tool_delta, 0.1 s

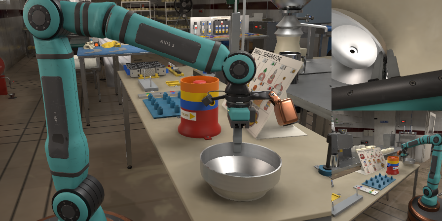R 187 380 850, 0 100 -5, 9 5 99, 5. Camera 445, -1 30 95, 100 3 0

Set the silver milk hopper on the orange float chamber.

R500499477500500500495
